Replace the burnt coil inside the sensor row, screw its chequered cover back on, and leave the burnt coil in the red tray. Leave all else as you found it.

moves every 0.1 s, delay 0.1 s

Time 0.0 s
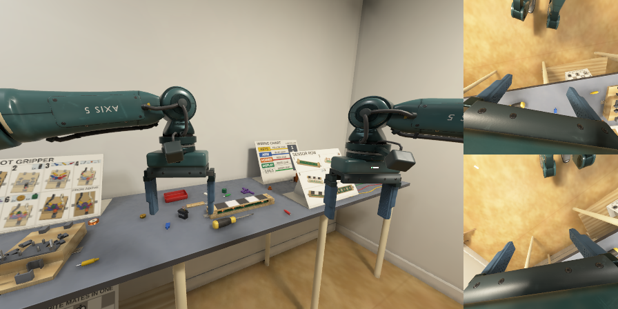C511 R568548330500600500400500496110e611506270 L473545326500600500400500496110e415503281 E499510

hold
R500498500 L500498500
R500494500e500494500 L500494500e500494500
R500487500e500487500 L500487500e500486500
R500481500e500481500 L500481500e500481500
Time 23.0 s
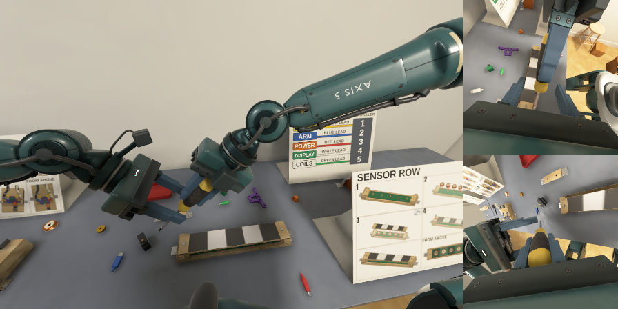C535 R479565303435575489574566513029e583495298 L473568302570571512517500401061e374528250 E492534

L452483492499500508500
L445497490498500513500
R498502500498503497500 L441509489497500517500
R495505501494509492500 L440516489497500519500e494506474
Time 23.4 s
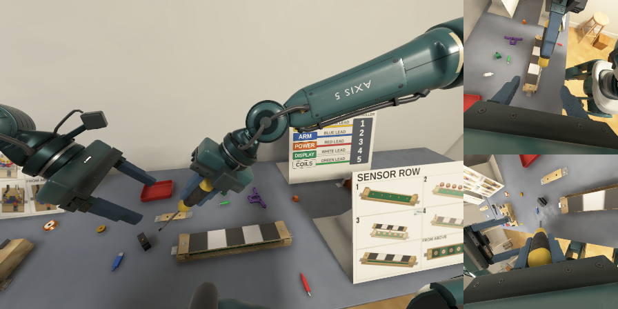C535 R479565303435575489574566512029e582494298 L452563298559580510517500401080e370531236 E492534

R490508502489517487500 L440518488497500520500e495506476
R487511503486525482500 L439519488497500520500e496509478
R485513504485530480500 L439519489497500520500e497511481
R484513504486532479500 L438519488497500521500e498511482
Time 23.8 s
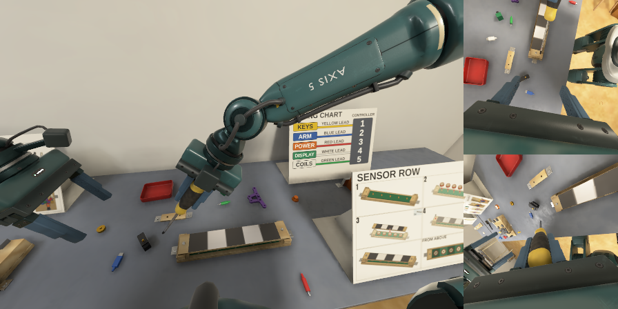C535 R475570304451587492586547479029e562484293 L427571293536593506517500401080e368535226 E492534

R484513504489534479500 L440517488497500520500
R485513504491535479500 L443516489497500519500
R485512503494535480500e446505486 L452513491497500517500
R485511503496534481500e457515498 L464510493498500513500
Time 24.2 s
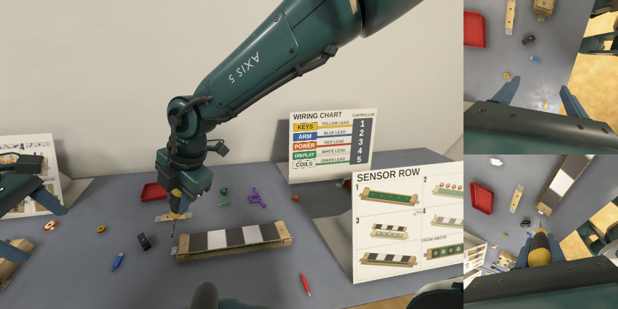C535 R468575305478597496573514433029e536481284 L403578287510600502517500401080e368540219 E492534

R488510503498530484500e466517503 L479506496499500508500
R491508502500523488500e475514503 L491503498
R494504501501514493500e485509502
hold
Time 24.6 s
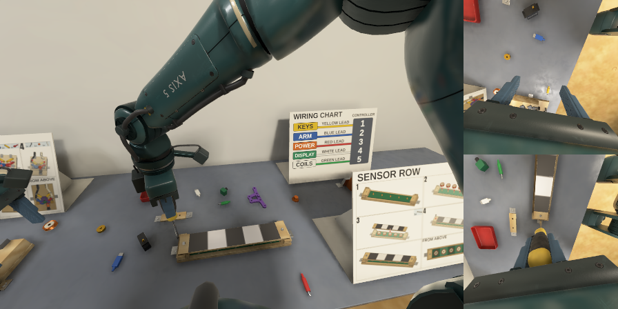C535 R463579306499600500543500410029e525487284 L396580285501600500517500401080e368541217 E492534

hold
R501500500500500500500 L500500500
R500500500
R501502501500506500500e501501502
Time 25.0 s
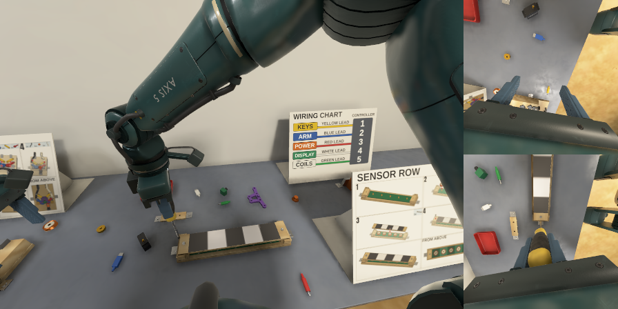C535 R463579306500600500541500409029e524487285 L396580285500600500517500401080e368541217 E492534

R503506501500516501500e504503507
R505510501499523501500e506504510
R505510501499525501500e502503505
R503509501500520501500e499501500
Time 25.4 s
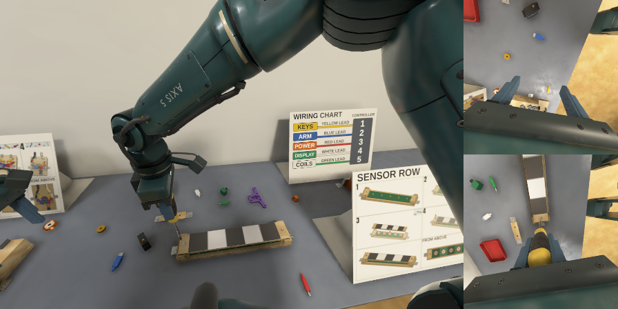C535 R464582306499600499517500402029e526489287 L396580285500600500517500401080e368541217 E492534

R502508500500511500500e497501499
R501507500
R500507500
R500506500
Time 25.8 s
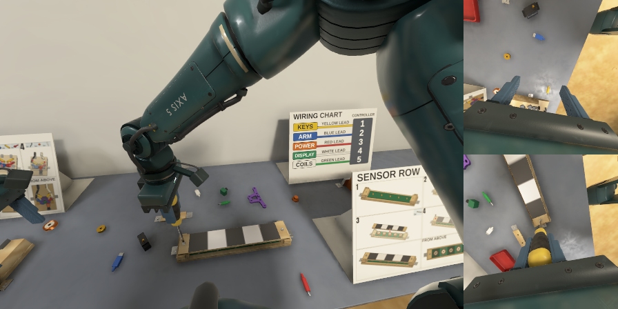C535 R465586307499600499503499400029e524489287 L396580285500600500517500401080e368541217 E492534

hold
hold
hold
R500503500500492500500
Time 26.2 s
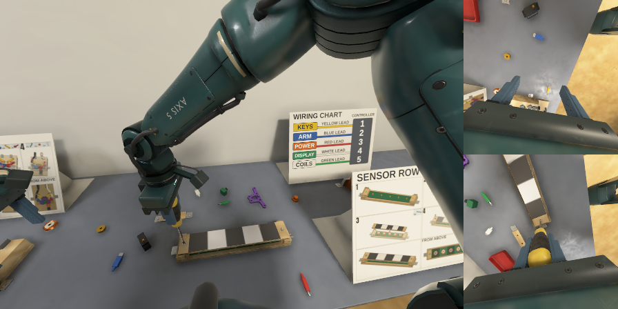C535 R465586307499600499503500400029e524490287 L396580285500600500517500401080e368541217 E492534

R500504500500485500500
R500504500500482500500
R500504500500479500500
R500504500500465500500e512513521
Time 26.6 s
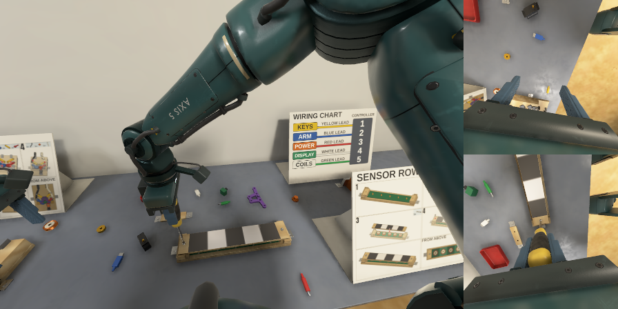C535 R465586307499600499527500404029e526491290 L396580285500600500517500401080e368541217 E492534

R500504500499451500500e517519527
R500504500499444500500e515520525
R501504499499443500500e512519521
R501505499499442500500e510518518
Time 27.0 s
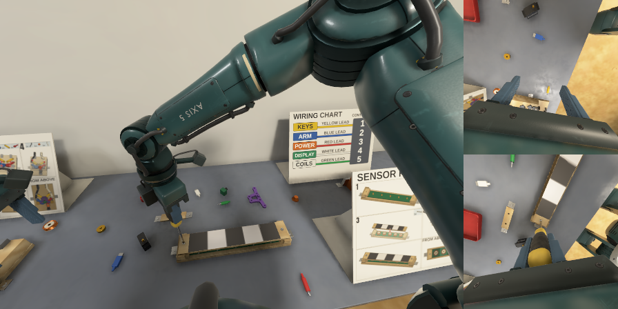C535 R465586307500600499586500449029e531498300 L396580285500600500517500401080e368541217 E492534

R501505499499442500500
R501505499499442500500
R501505499499443500500
R501505499499442499500
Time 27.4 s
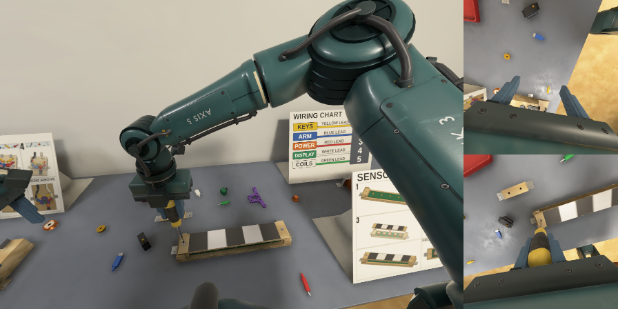C535 R465586307500600499596500529029e534504306 L396580285500600500517500401080e368541217 E492534

R501505499499442499500
R501505500499442499500
R502505500499442499500
R502505500499442499500
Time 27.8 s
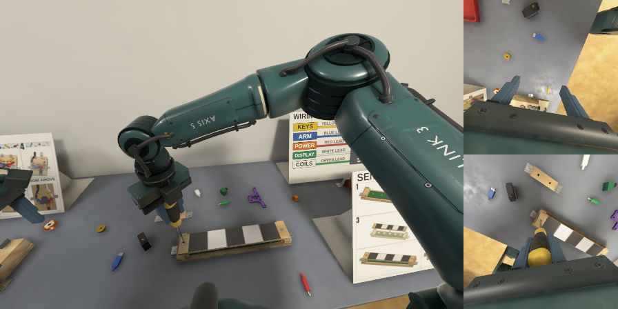C535 R465586307501600500543500590029e536511310 L396580285500600500517500401080e368541218 E492534

R502505500499442499500e501514507
R501505500499443499500e501511505
R501505500500443499500
R501505500500442499500
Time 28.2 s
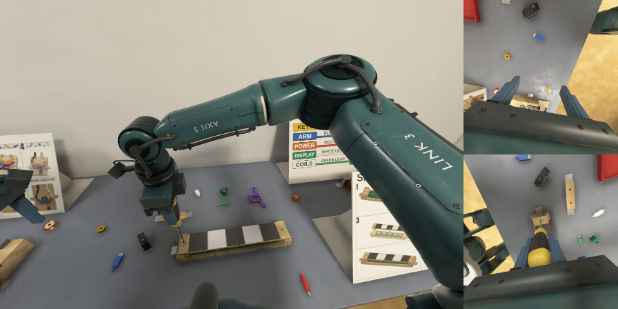C535 R465586307501600501462500593029e537516312 L396580285500600500517500401080e368541218 E492534

R501505500500442499500
R501505501500442499500
R501505501500442499500
R501505501500442499500
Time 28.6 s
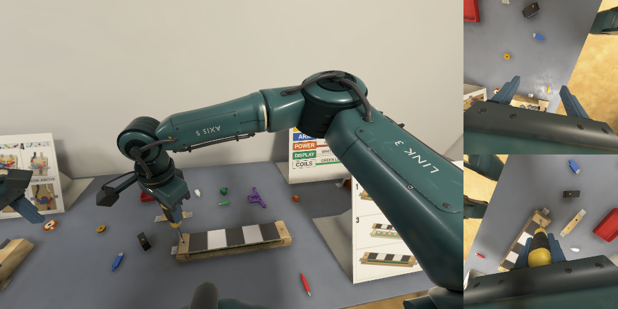C535 R465586307501600502406500534029e538521314 L396580285500600500517500401080e368541218 E492534

R501505501500443500500
R500505501500443500500e503508503
R500505501500442500500
R499505500500442500500
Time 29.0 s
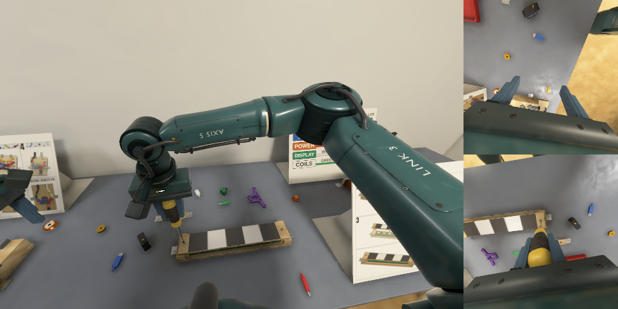C535 R465586307500600501412500453029e539524316 L396580285500600500517500401080e368541218 E492534

R500505500500446500500
R500505500500465500500
hold
hold
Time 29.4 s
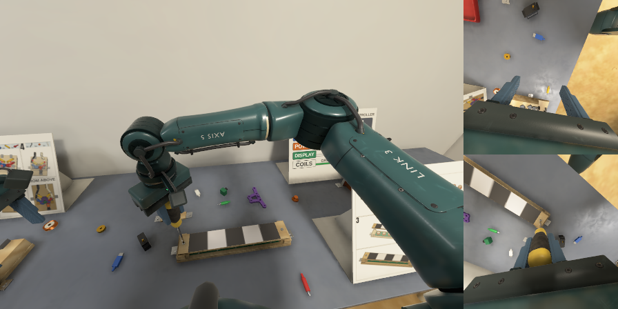C535 R465586307499600501445501416029e539527316 L396580285500600500517500401080e368541218 E492534

hold
R500500500
R500496500500503501500
R500495500500522501500
R500496500500544500500
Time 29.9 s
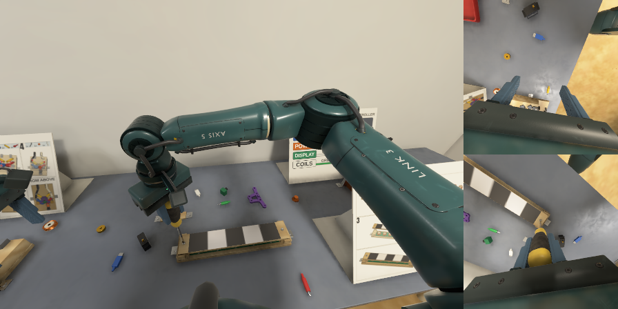C535 R465585306499600501441500419029e540526316 L396580285500600500517500401080e368541217 E492534

R500499501500554500500
R500500501500556500500e497488496
R500500500500557500500
R500499500500557500500
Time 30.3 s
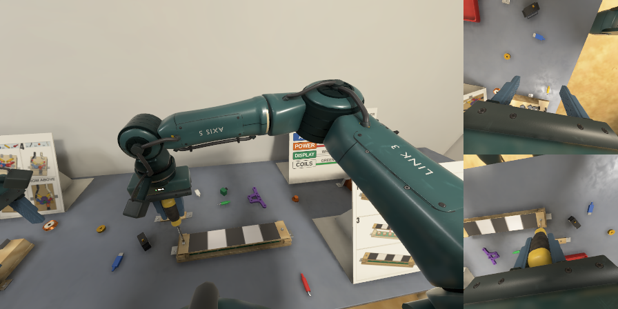C535 R465584307500600502400501494029e539521314 L396580285500600500517500401080e368541217 E492534

R500500500500557500500
R500500500500557501500
R500500500500557500500e498487495
R501499500500557500500
